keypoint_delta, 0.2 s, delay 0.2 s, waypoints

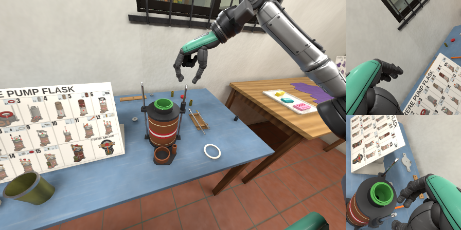R 62 150 375, -2 100 1, -95 -2 31, 30, tips 15 24 125, 24 69 126, 6 69 125, -10 40 66, -21 39 59. L -455 -3 103, 10 93 35, -28 36 -89, 96, tips 15 12 123, 21 -106 124, 4 -106 125, -13 -107 122, -28 -104 102. Base. Head -19 27. Camera 468, 5 64 76, 100 -8 0

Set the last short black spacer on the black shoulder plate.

R537478516506501492495500508t500496500i500504500m500504500r500500500l500500499 L500500501500500498499501499 B500500499 E502501
